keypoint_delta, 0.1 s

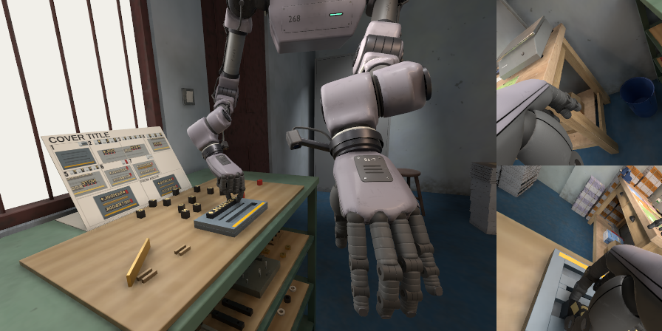R -59 242 675, 0 100 0, 74 0 -67, 6, tips 14 31 124, 22 60 125, 5 45 63, -12 43 56, -28 41 51. L 120 187 257, 0 100 0, 12 0 99, 96, tips 15 12 123, 26 -105 124, 5 -106 125, -16 -106 122, -40 -102 103. Base. Camera 292, -1 21 98, 100 5 0

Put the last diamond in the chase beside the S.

R500501500503501497497500503t499499500m500500500r500499501l500500500 L500500500 B500500500
